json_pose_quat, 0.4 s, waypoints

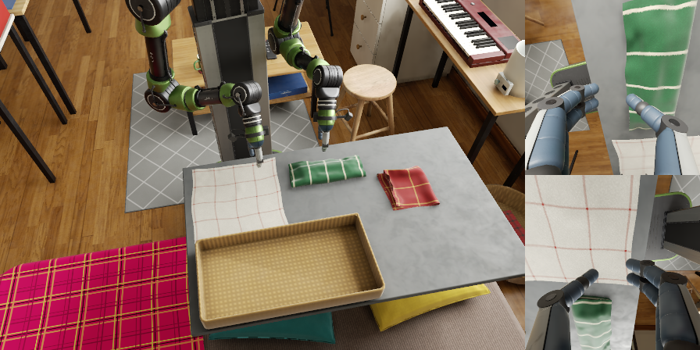R 321 -35 69, 0 0 -100, -100 2 0, 38, tips 0 -29 146, 12 27 147, -12 27 147. L 325 207 70, 0 0 -100, 94 -33 0, 38, tips 0 28 145, 12 -27 147, -12 -27 146. Base. Camera 1234 -215 1115, -62 13 -78, 27 96 -5
{"right": {"position": [0.321, -0.035, 0.069], "rotation": [0.002, -0.700, 0.714, 0.001], "gripper": 0.038, "thumb": [0.000, -0.029, 0.146], "index": [0.012, 0.027, 0.147], "middle": [-0.012, 0.027, 0.147]}, "left": {"position": [0.325, 0.207, 0.070], "rotation": [0.002, -0.815, -0.579, -0.001], "gripper": 0.038, "thumb": [0.000, 0.028, 0.145], "index": [0.012, -0.027, 0.147], "middle": [-0.012, -0.027, 0.146]}, "base": [0.000, 0.000, 0.000]}

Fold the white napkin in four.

{"right": {"position": [0.326, -0.032, 0.069], "rotation": [0.002, -0.699, 0.715, 0.000], "gripper": 0.039}, "left": {"position": [0.329, 0.212, 0.068], "rotation": [0.001, -0.816, -0.578, 0.000], "thumb": [0.000, 0.029, 0.145]}, "base": [-0.025, -0.099, -0.067]}
